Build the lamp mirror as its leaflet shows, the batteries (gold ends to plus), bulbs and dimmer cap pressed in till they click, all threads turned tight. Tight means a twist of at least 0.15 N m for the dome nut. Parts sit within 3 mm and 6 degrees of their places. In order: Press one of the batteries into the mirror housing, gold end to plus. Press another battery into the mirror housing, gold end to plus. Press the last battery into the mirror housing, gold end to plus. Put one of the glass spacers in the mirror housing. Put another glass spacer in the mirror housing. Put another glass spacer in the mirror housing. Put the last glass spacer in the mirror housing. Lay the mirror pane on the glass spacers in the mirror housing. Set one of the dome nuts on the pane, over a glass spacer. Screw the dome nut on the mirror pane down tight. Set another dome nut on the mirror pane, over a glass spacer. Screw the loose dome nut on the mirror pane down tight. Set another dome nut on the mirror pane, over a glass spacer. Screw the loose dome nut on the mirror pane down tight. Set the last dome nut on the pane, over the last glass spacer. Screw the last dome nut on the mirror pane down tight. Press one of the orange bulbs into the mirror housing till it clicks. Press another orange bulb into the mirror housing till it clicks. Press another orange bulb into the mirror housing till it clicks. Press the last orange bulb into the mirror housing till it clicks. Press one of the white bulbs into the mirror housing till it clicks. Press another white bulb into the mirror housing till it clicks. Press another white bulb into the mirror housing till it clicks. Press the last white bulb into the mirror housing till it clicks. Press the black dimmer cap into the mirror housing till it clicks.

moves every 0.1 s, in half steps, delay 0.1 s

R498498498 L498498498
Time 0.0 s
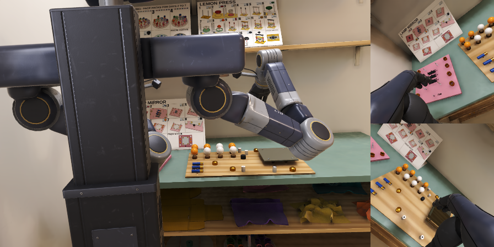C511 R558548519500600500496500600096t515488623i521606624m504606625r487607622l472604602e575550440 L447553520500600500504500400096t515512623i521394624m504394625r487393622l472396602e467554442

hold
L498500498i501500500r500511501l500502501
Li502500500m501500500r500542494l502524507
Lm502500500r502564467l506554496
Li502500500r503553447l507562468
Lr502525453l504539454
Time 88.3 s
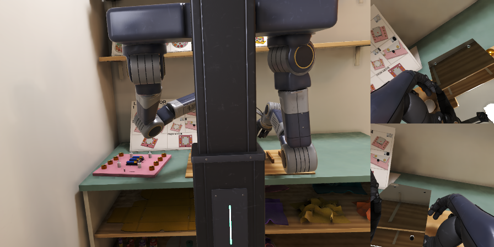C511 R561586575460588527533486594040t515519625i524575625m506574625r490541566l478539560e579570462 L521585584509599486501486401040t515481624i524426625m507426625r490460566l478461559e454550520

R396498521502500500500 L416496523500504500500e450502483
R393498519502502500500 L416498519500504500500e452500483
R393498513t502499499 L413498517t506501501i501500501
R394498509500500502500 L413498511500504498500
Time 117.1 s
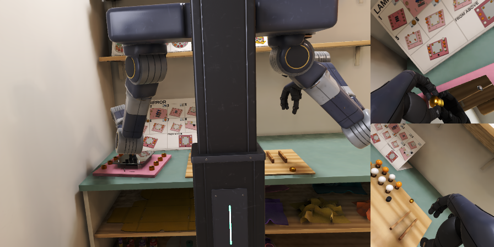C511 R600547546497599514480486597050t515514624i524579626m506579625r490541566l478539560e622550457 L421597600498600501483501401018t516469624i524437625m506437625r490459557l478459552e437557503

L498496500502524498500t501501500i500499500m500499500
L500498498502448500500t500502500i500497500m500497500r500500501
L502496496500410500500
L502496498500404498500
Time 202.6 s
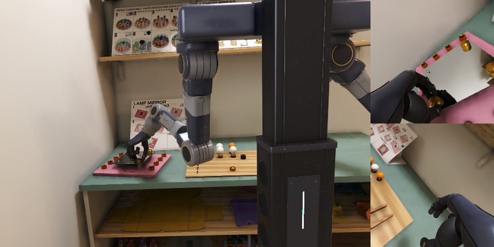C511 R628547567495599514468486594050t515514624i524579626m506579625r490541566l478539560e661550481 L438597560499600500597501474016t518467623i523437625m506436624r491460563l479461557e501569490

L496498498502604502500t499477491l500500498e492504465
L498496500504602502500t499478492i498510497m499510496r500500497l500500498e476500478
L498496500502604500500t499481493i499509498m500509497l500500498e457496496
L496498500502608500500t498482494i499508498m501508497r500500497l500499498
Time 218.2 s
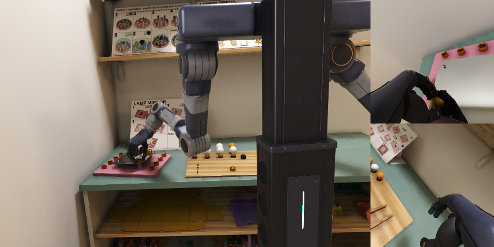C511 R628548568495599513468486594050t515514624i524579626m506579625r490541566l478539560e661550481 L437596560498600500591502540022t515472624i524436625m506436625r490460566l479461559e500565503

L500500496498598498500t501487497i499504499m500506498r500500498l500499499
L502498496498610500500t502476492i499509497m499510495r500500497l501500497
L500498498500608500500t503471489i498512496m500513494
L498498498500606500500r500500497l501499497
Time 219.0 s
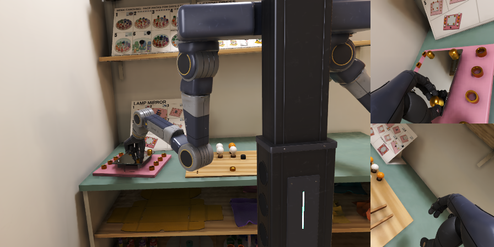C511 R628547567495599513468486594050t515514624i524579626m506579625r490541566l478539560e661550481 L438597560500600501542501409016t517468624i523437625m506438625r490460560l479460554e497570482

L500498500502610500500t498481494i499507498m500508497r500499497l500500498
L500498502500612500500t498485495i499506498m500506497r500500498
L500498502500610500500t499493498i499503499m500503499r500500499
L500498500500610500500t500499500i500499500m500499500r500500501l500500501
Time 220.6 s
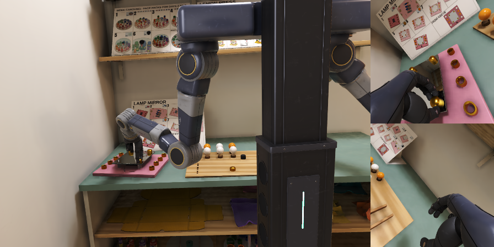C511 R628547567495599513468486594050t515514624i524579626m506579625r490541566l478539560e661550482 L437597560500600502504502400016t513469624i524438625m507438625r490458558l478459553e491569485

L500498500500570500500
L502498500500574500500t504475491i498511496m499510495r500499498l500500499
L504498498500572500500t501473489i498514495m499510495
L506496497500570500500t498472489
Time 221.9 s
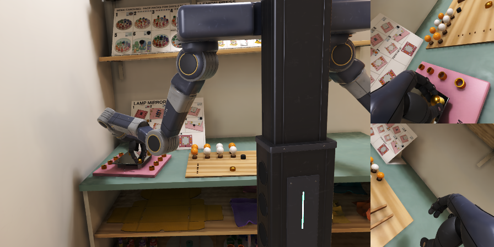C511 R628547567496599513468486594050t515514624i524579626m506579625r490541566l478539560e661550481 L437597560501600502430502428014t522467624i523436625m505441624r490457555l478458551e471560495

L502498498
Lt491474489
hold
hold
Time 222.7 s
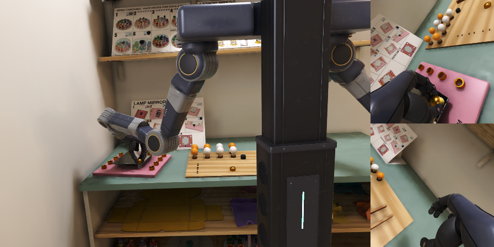C511 R628547568496599513468486594050t515514624i524579626m506579625r490541566l478539560e661550481 L437597560501600502429502429015t521468624i524436625m505440624r490457555l478458551e471560495

L504498498500452500500t500503500i500496500m500496500
L504498498500412500500t494498500i500501500m502500500r500503511l501503508
L504498498500394500500t495491498i499504499m501504499r500502509
L502498498500398500500t497481495i499510498m501508498r500501505l501501504
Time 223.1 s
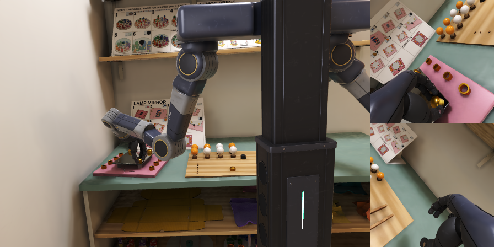C511 R628547567496599513468486594050t515514624i524579626m506579625r490541566l478539560e661550481 L437596560500600502467501405022t518472625i524434625m506437625r490460560l478460555e485567488

L500498498502436500500t502472490i498512496m500513495r500499498l500499498
L498498500502476500500t504474491l501499497
Lt506478493i499507498r500500497l501499498
Lt506476491i499508497r499500497l500499498
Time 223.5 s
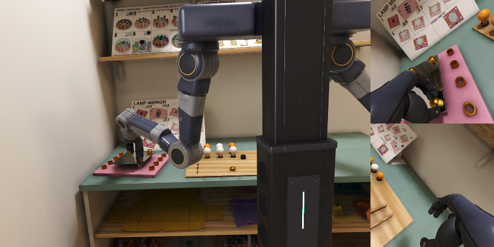C511 R628548567495599513468486594050t515514624i524579626m506579625r490541566l478539560e661550481 L438596560500600502506502400017t514469624i524438624m507437625r490459561l479460556e491569485

Lt507471488i498510497m498516493l500500498
L498498500500506500500t507470488r500499497l500500498
L498498500500532500500t508470488i498511497l500499498
L498498500500560502500i498511496r500499498l500499498
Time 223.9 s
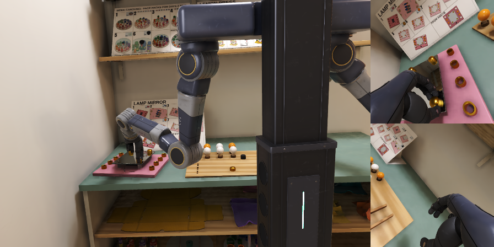C511 R628547567495599513468486594050t515514624i524579626m506579625r490541566l478539560e661550481 L438597560500600501501501400016t515469624i523438625m506438625r490459558l479460553e488568486

L498498500502572502500
L500498500502574500500
L502498498500572498500t499472488i498512496m500512494r500499499
L504496498500566498500t496473489i498514495
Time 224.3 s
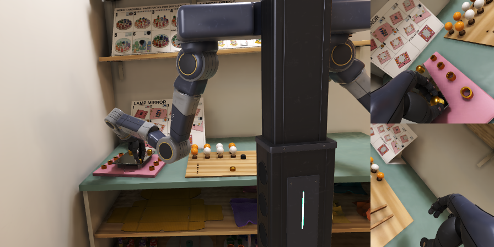C511 R628547567495599513468486594050t515514624i524579626m506579625r490541566l478539560e661550482 L437597560500600502456502410014t524467624i523437625m505441625r490458557l478459551e479565491

L504496498500540500500
Lt491475490
hold
Lt488476490i499515495
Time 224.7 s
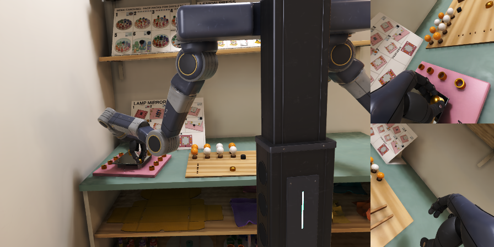C511 R628547568496599513468486594050t515514624i524579626m506579625r490541566l478539560e661550481 L437597560501600501431501428011t528465623i523437625m504442624r490457556l478459551e472561495

L504496498t492482493i499512496m501507496
L502498498t496494498i500504499m501502499
L502500500t500501500i499499500m500499500
Lt500502500i499498500m500498500
L500498498t500503500i499496500m499497500
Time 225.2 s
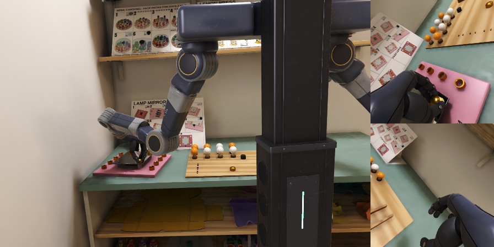C511 R628547567496599513468486594050t515514624i524579626m506579625r490541566l478539560e661550481 L437597560501600501431502428013t528467623i523436625m504442624r490457556l478459551e472560495

L500494498t500503500i500495500m499496500
L500486498t495506500i500495500m500493500r500501502l500501501
L500458498500498500500t491508501i501495500m502490500r500501504l501503503
L500428498500494500500t490507501i501498500m502492501r500503505l500502505
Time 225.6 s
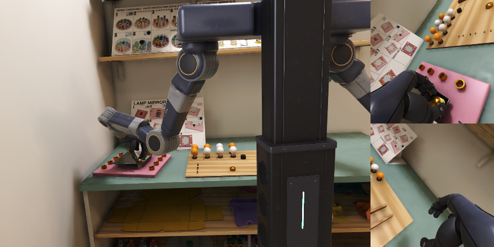C511 R628548567495599513468486594050t515514624i524579626m506579625r490541566l478539560e661550481 L437595560501600501430501428022t528471624i523431625m503437625r490458556l478459551e472560496

L500406498500488500500t492504501m502495501r500501506
L502396498500482500500t495502500l500500502
L506394497500480500500r500499503l501500502
L514396499500480498500t498500500r500500502e481484514
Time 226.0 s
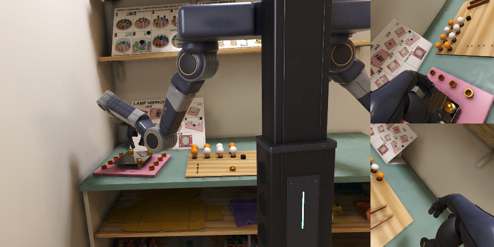C511 R628547567495599513468486594050t515514624i524579626m506579625r490541566l478539560e661550481 L437576560500600501437501422034t517477625i524429625m506429625r490460563l478461556e469558498

L528398499500480498500t499500500r500500502e476484502
L544406497500480500500l500500502e473486493
L564422497500480500500e478492484
L584440497500480498500e486498479
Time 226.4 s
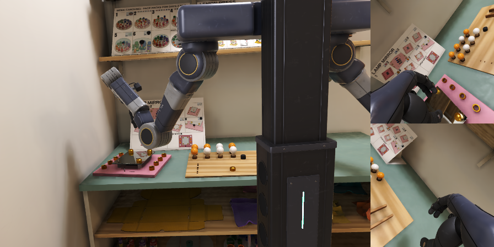C511 R628547567496599513468486594050t515514624i524579626m506579625r490541566l478539560e661550481 L443554560500600502450501414034t515478624i524429625m506429625r490459565l479461558e465555499

L596462498500478498500l500500501e494504477
L604482497500478498500e499508474
L608492495500480498500e499508476
L608496493500480498500e496502480
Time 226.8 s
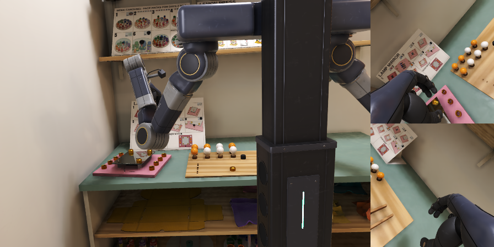C511 R628548567495599513468486594050t515514624i524579626m506579625r490541566l478539560e661550481 L463545560500600501464501407034t515478624i524429625m506429625r490459566l479461559e463556493

L605500489500480498500e493498489
L605500483500480498500e503500506
L604498479500480498500e504498522
L604498475500480498500e489482531
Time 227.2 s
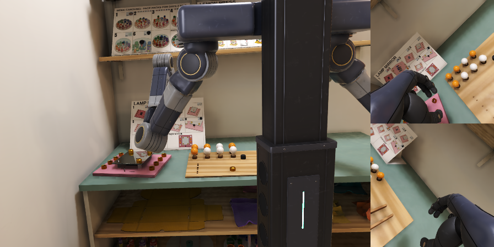C511 R628548567495599513468486594050t515514624i524579626m506579625r490541566l478539560e661550481 L487545558500600501479501402034t515478624i524429625m506429625r490459566l479461560e462556492

L603500469500480498500e475464545
L601500465500478498500e475448569
L599504462500478498500e489438592
L598510460498480498500e507426610
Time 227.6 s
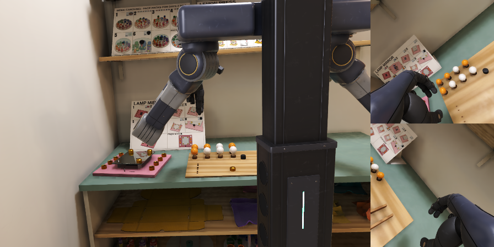C511 R628547567495599513468486594050t515514624i524579626m506579625r490541566l478539560e661550482 L510545552500600501494501400034t515478624i524429625m506429625r490459566l479461560e458549502

L595526462498480498500e520414613
L585546465500478498500e533410605
L567568471500478498500e543434580
L550584477500480498500e544462552
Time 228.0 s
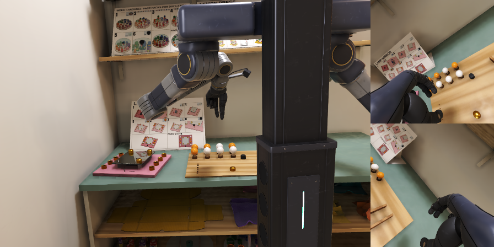C511 R628548568495599513468486594050t515514624i524579626m506579625r490541566l478539560e661550482 L533553544499600501512501401034t515478624i524429625m506429625r490459566l479461560e465528530

L531596485498480498500e535478530
L515602490498478498500e525506511
L506604495500478498500e517534492
L502602496500480498500e512544483
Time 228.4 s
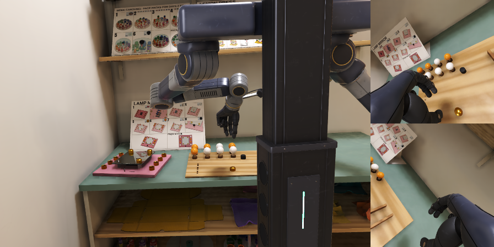C511 R628548567495599513468486594050t515514624i524579626m506579625r490541566l478539560e661550481 L539572541499600500526500403034t515478624i524429625m506429625r490459566l479461560e471526534

L500588496500488500500e506534483
L498566498500494500500e503522488
L498534498
L498510498
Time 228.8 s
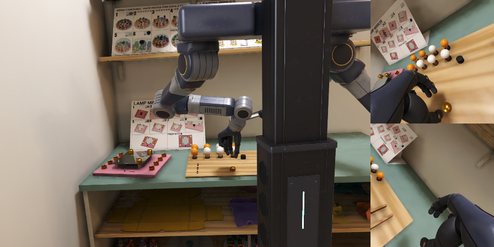C511 R628548567495599513468486594050t515514624i524579626m506579625r490541566l478539560e661550481 L539593541499600500536500407034t515478624i524429625m506429625r490459566l479461560e473534531

L500500498
hold
L498502498
L496518498
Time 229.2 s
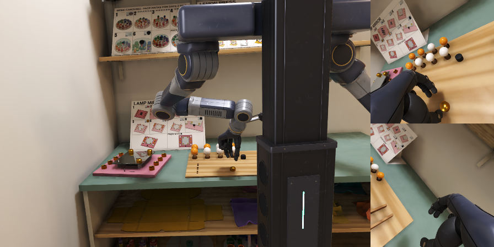C511 R628548567495599513468486594050t515514624i524579626m506579625r490541566l478539560e661550482 L539593541500600500536500407034t515478624i524429625m506429625r490459566l479461560e473535531

L496534498
L496542498
L498542498t500496500i500503500m500504500
L500534496t500495500i500504500m500505500e504504498
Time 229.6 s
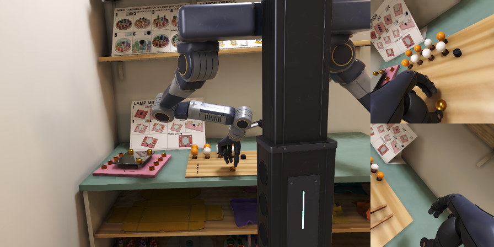C511 R628548567495599513468486594050t515514624i524579626m506579625r490541566l478539560e661550482 L539601541500600500536500407034t515478624i524429625m506429625r490459566l479461560e473536529

L500522498i500504500m500505500
L498510498t500495500i500504500m500505500
Lt499500500i500504500m500505500
L498500498i500504500m500505500
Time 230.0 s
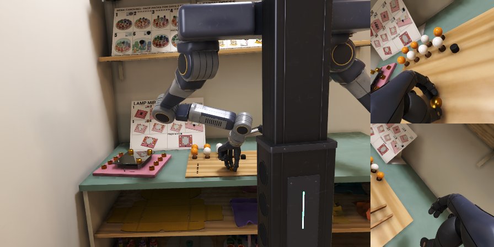C511 R628548567495599513468486594050t515514624i524579626m506579625r490541566l478539560e661550481 L538605541500600500536500407022t515472625i524435625m506436626r490459566l479461560e473537529

Li500504500m500506500
Lt500501500i500505500m500506500
Li500505500m500501500
L500498498i500505500
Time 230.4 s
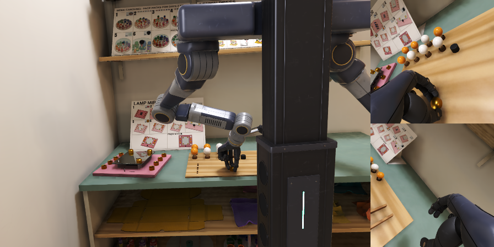C511 R628548567495599513468486594050t515514624i524579626m506579625r490541566l478539560e661550481 L538605541500600500536500407020t515475625i524439625m506441626r490459566l479461560e473537529

L500494498t501493499i500501500m500503499
L500482498t501487497i499503498m500506497r500500498l500499498
L498468498t501488497i499502498r500500497l501500497
L494450499500496500500t501488497i499505498m500506497l501499497
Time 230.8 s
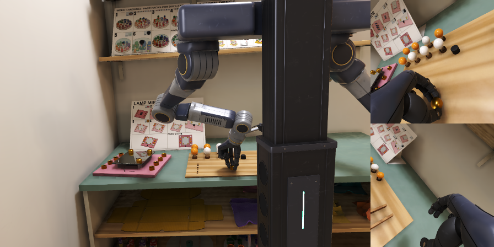C511 R628548567495599513468486594050t515514624i524579626m506579625r490541566l478539560e661550481 L539602541500600500536500407018t515473624i524439625m506441625r490459565l478461559e473537529

L486436501500488500500r500500497l501499497e490486505
L462436506500478500500m500506498r500500497e476486497
L437446511500470500500t500487497i498507498m500507498l500500498e456486482
L419466514500466500500t500486496m500508497r500500497l500500498e443486470
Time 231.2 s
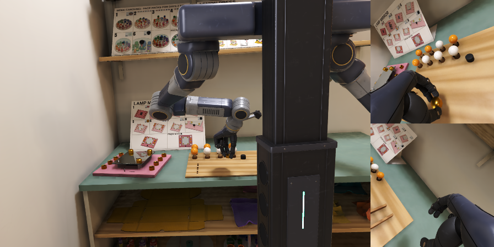C511 R628548567495599513468486594050t515514624i524579626m506579625r490541566l478539560e661550481 L533590542500600500547500412017t515472624i524439625m506441625r490459561l479460555e470535529

L411484517500464500500t501485496l500500498e438484462
L409494518500464500500i499508497r500499497l500499498e439486456
L409498516500464500500l500499498e443486452
L409500516500464502500e444486450
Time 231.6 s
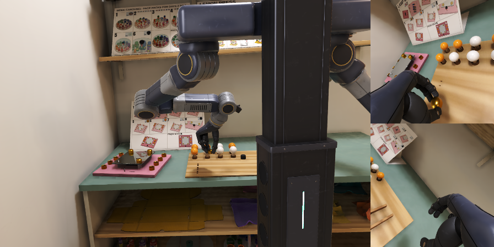C511 R628548567495599513468486594050t515514624i524579626m506579625r490541566l478539560e661550481 L514586546501600500569499427017t515472624i524439625m507442626r491459558l479459553e457531521

L407500518500464502500t501484496i499507498r499499498e452484449
L409500518500464500500e457484450
L409498518500464500500e463486452
L409498516500466500500e469488453
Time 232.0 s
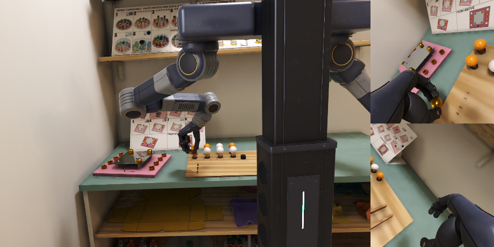C511 R628548567495599513468486594050t515514624i524579626m506579625r490541566l478539560e661550481 L493587550500600500586499449017t515472624i524439625m507441626r490458556l478459551e446528509

L409498516502466502500e474488459
L409498516500464502500e480492464
L409498518500464500500e485494467
L409500518500464500500e487492473
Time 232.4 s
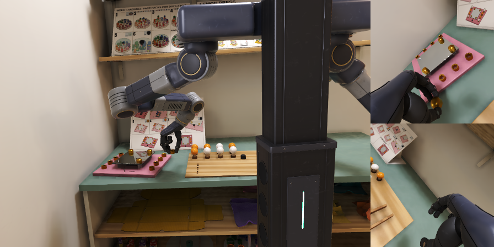C511 R628547567495599513468486594050t515514624i524579626m506579625r490541566l478539560e661550482 L473586554500600500597500474017t515472624i524439625m507441626r490458556l478459551e440525499

L409498518500464502500e492496481
L409498518500466502500e493494487
L411500515500466500500e495494492
L411498517502464500500e498494498
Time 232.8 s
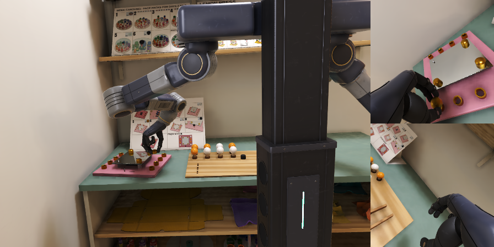C511 R628548567495599513468486594050t515514624i524579626m506579625r490541566l478539560e661550481 L453587558500600500600500501017t515472624i524439625m507441626r490458556l478459551e437524494

L409498518502464502500e499494506
L409498516500466502500e501494512
L411498517500466500500e504494520
L411500517500464500500e507494527
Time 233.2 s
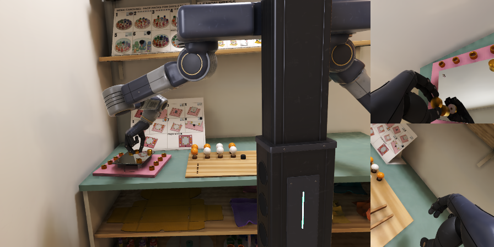C511 R628547567495599513468486594050t515514624i524579626m506579625r490541566l478539560e661550481 L432587562500600500596500528017t515472624i524439625m507441626r490458556l478459551e437523495

L413502515500466502500e509494531
L429508511500478502500e509496527
L447514510502490502500e508500519
L472510503502496502500
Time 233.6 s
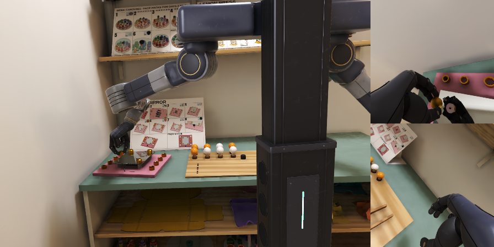C511 R628547568495599513468486594050t515514624i524579626m506579625r490541566l478539560e661550481 L414589566501600500588500548017t515472624i524439625m507441626r490458556l478459551e439522502

hold
hold
hold
hold
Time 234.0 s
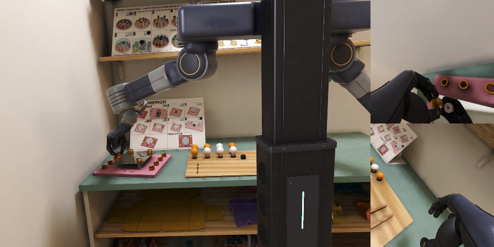C511 R628547567496599513468486594050t515514624i524579626m506579625r490541566l478539560e661550481 L413589566500600500588500548017t515472624i524439625m507441626r490458556l478459551e439522502

L500516498
L500530496
L500528496
L502518498
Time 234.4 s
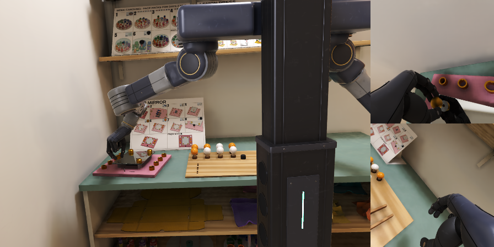C511 R628547567495599513468486594050t515514624i524579626m506579625r490541566l478539560e661550481 L413594565500600500588500548017t515472624i524439625m507441626r490458556l478459551e440524502

L502512498500500500500
L502508498
hold
hold
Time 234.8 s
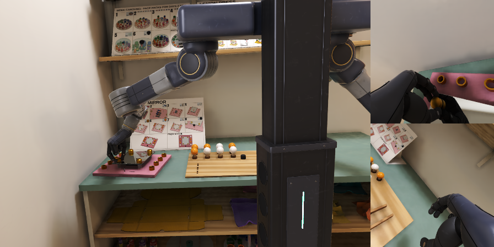C511 R628547567495599513468486594050t515514624i524579626m506579625r490541566l478539560e661550481 L413596565500600500588500548017t515472624i524440625m507442625r490458556l478459551e441525502

hold
L500502500500534500500t502476492i498510496m499511494r500499500e485494473
L498502500500568500500t503471489i497513495m499514493
L498502500500590498500e468484421
L498502500500604498500t503471489
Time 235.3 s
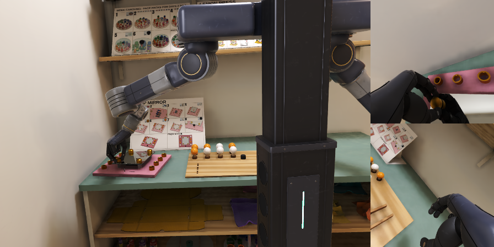C511 R628548567495599513468486594050t515514624i524579626m506579625r490541566l478539560e661550481 L413596565499600500597501525016t515472624i524441625m506442625r490457556l478459551e438524496

L500502500502610498500l500499499e474472408
L502502500502608498500t502477492i498509496m499510495
L502502500500598500500t500492498i499503499m499504498l501500500e484458443
L504502500500586500500t500501500i500499500m500499500l500501501e483438476
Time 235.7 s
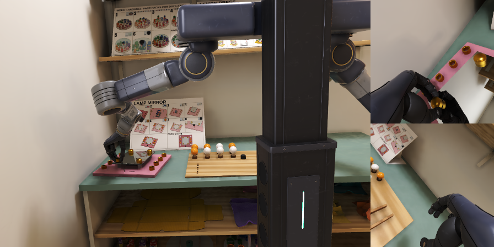C511 R628547567495599514468486594050t515514624i524579626m506579625r490541566l478539560e661550481 L412596566500600500586500448016t516472624i524440625m507442625r490457556l478458551e432518477

L502502500502552498500t499502500i500498500m500498500
L502502498502488498500t499504500i500497500m501497500e504516498
L504500498500440500500t499504500i500497500m500496500
L504498498500414500500i500497500
